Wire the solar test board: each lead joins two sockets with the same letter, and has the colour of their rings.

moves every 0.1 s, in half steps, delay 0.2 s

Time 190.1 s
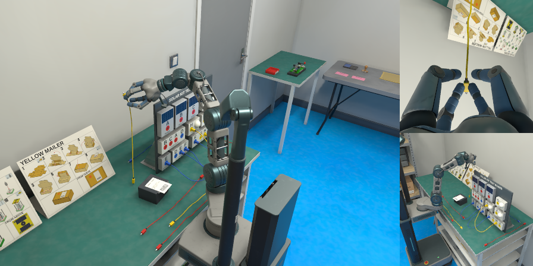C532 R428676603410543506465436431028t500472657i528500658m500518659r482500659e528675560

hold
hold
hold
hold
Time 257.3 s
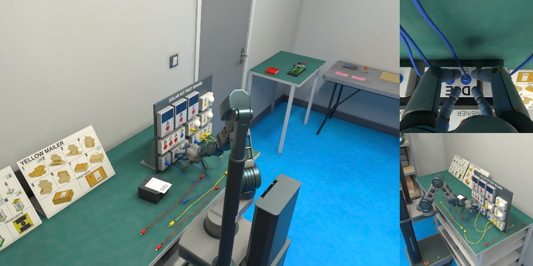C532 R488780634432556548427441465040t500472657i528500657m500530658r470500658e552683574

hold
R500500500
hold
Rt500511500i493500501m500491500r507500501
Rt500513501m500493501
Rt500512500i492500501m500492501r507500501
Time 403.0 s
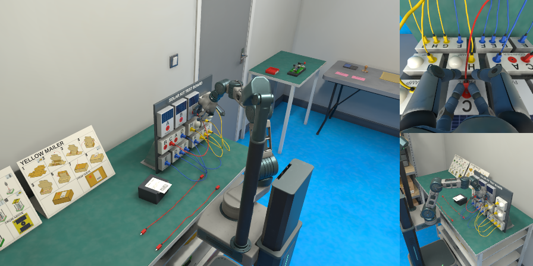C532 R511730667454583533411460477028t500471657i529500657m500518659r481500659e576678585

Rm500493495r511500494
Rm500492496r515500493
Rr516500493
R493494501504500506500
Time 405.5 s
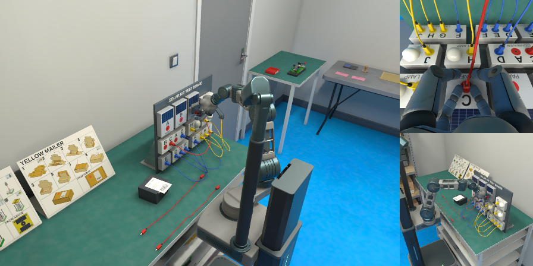C532 R508729668445573540417452473033t500471657i529500657m500523656r477500656e580677581

Rm500498502r505500501
Rm500494501r508500500
Rm500493501r508500500
Rm500496501r503500500
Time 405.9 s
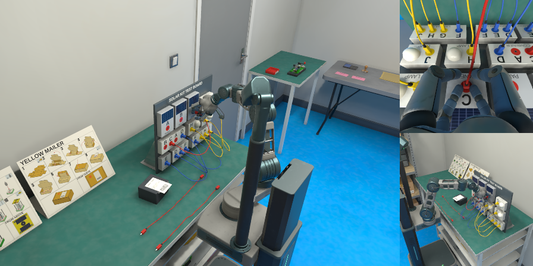C532 R508728668445573540417452473032t500471657i529500657m500522657r478500658e580677581

Rm500500502r500500501
Rm500504501r498500499
Rm500507500r496500498
R497502501m500508499r493500499
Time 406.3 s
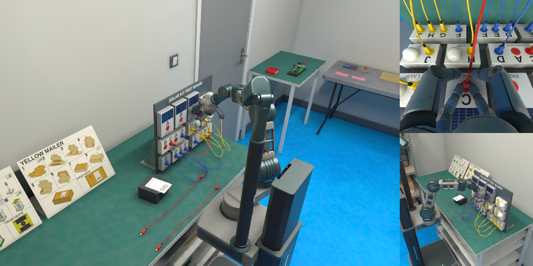C532 R508728668445573540417452473030t500471657i529500657m500520659r480500659e580677581

R498500499501500503500r494500499
R504496495507500509500m500508500r496500500
R510490491514498519500m500508501r498500502
R515488489518498525500m500506502r502500502
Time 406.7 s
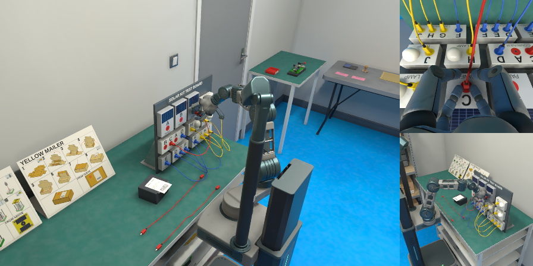C532 R508728668444572540417451473034t500471657i529500657m500524657r476500657e580677581

R517490490517500522500m500498501r503500501
R509494493509500515500m500495500
R503498497504498506500r500500499
Rm500497499
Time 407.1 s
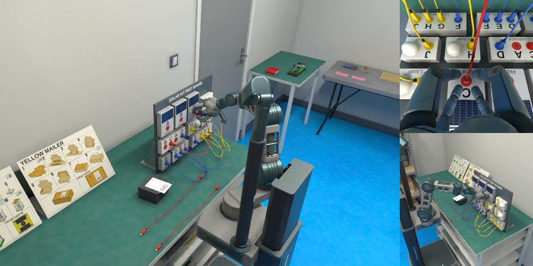C532 R511726666434558548426442466038t500471657i529500657m500528658r476500658e585676574

R500500500
hold
hold
Rt500511500i492500501m500492500r508500500
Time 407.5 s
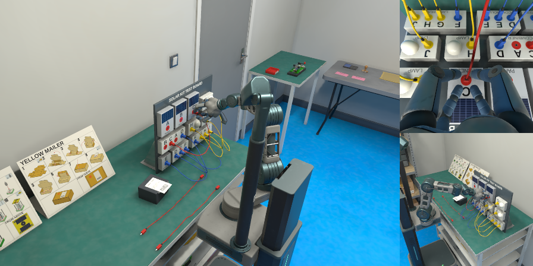C532 R511726666432556548427442465035t500471657i529500657m500525658r476500658e586676573

Rt500513501
Rt500512500i492500501m500493500
Ri492500501
Rt500504499i492500500
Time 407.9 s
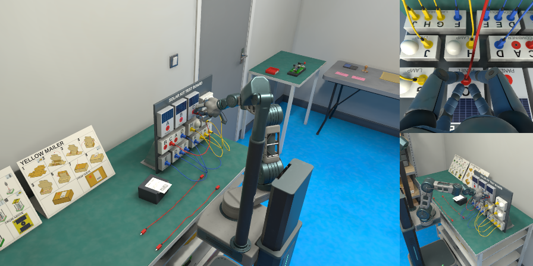C532 R511726666432556547427442465018t500482658i522500658m500518658r482500658e586676573

Rt500504499i491500499
Rt500505498i490500497
Rt500505498i489500497
Ri488500496
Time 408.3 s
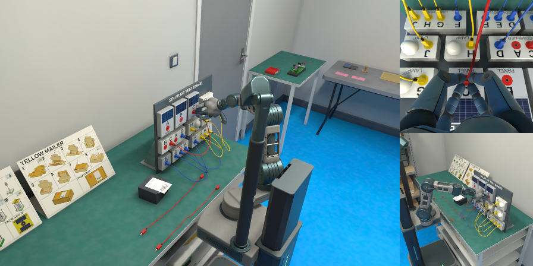C532 R511726666432556547427442465011t500486658i516500660m500516658r484500658e586676573

Ri486500495
Rt500504497i483500492
Ri483500491
hold
R498500504
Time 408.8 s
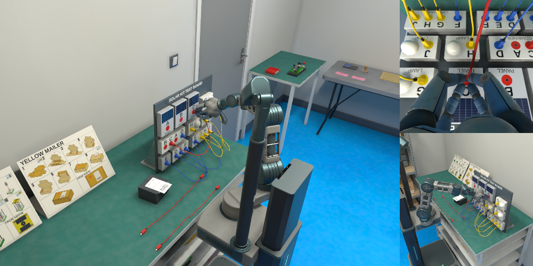C532 R511726666432556547427442465011t500486658i514500660m500516658r484500658e586676573

R498498506
R495498507
R493498506
R491500505
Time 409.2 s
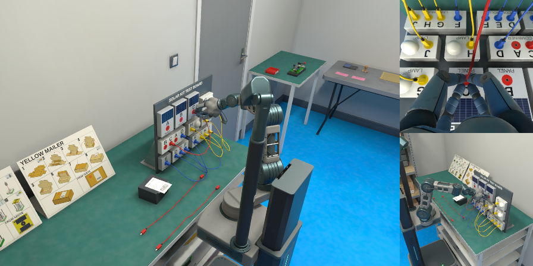C532 R511726666432556547427442465011t500486657i513500660m500516658r484500658e586676574

R491500507
hold
hold
hold
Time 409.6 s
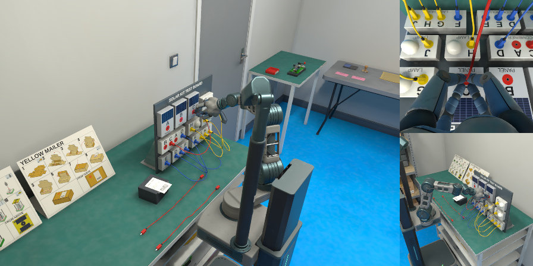C532 R511725666433557547427442465011t500486657i513500660m500516658r484500658e586676574

hold
R491502505
R489504506
R484504506
R483502510
R481498509
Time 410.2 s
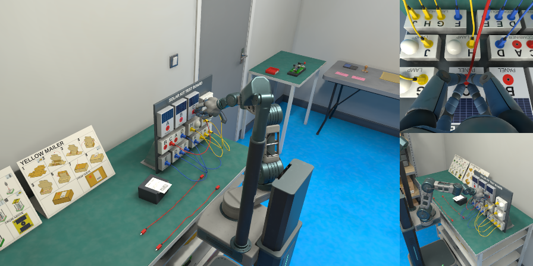C532 R511726667433557547427442465011t500486657i513500660m500516658r484500658e586676575

R480498511t500501501i495500497
Rt500502501i492500495
R483500510t500504501i489500494
Rt500506499i484500492
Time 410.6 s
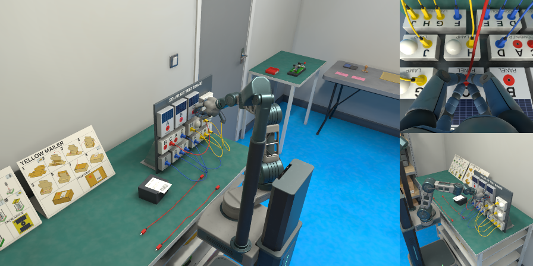C532 R510726667433557547426442465013t500485658i514500659m500516658r484500658e585676575

Rt500507498
R484500508503500503500t500507496i485500493
hold
hold
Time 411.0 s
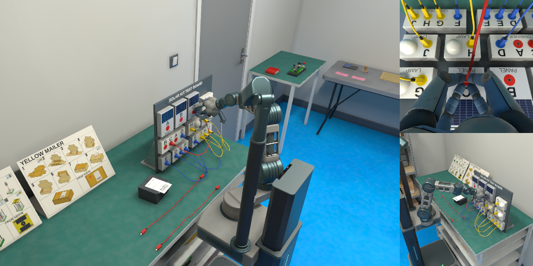C532 R510726667433557547426442466012t500486659i514500659m500516658r484500658e585676576

R490496504
R496494500
R503494497
R509494493
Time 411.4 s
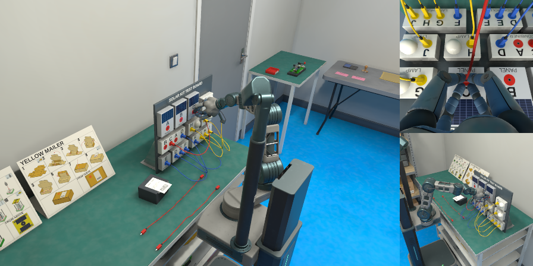C532 R510726667433557548426442466012t500485658i514500659m500516658r484500658e585676575

hold
R507498494t500501499i495500498
R508498497t500502498i491500497
R508498497t500504497i488500495
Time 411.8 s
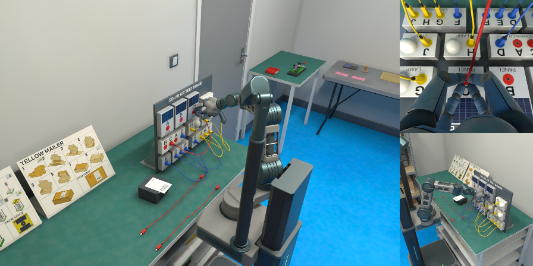C532 R510725667432556548427441465012t500485659i513500659m500516658r484500658e586676574

Rt500506495i484500492
Rt500508495i483500491
Rt500509495
hold
R505498498t500491500i508500500m500508499r492500499
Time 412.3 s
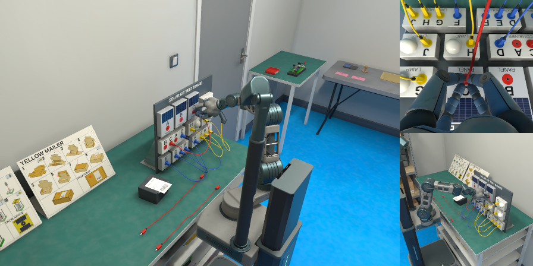C532 R510725666432556547427441464013t500485657i512500659m500516658r484500658e586676574

Rt500490497
R507498499t500490497i508500500m500508499r492500499
Rt500489500i508500500m500509501r491500501
Rt500495502i508500499r493500501
Rt500499503i508500499
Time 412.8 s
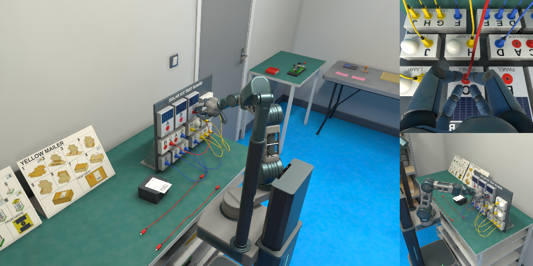C532 R511725666432556548427441465029t500476654i519500659m500523657r477500657e586676573

hold
hold
Rm500501500
hold
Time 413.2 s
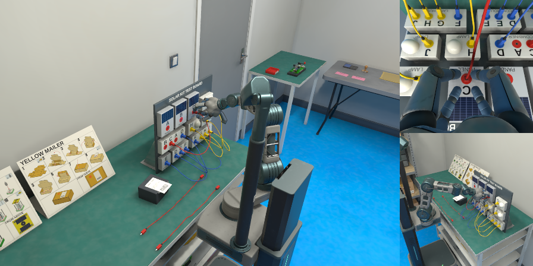C532 R511725666432556548427441465040t500471657i527500658m500530658r470500658e586676573

hold
R507492494499500497500
R516484487497500497500
R527476477496500494500
R529472467493500491500
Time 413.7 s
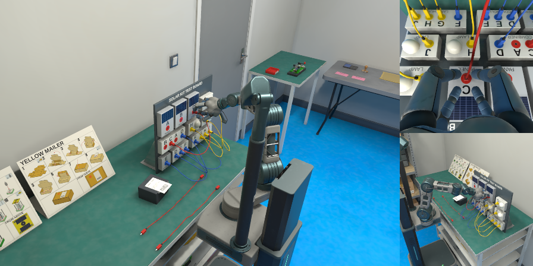C532 R512724666433557548426442465040t500471658i528500658m500530658r470500658e586676573

R524474454489498485500
R513482443486494481500
R501492442487492479500
R493500449487492479500
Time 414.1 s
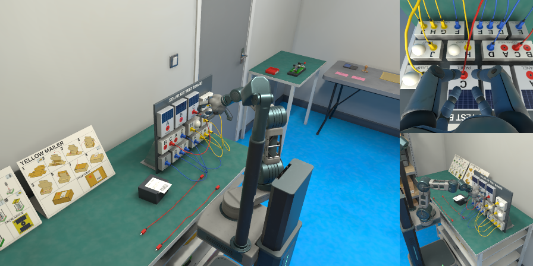C532 R518719657437565544422446468040t500471658i529500658m500530658r470500658e589674567

R490504461489492485500
R490504472492494488500
R495502485
hold
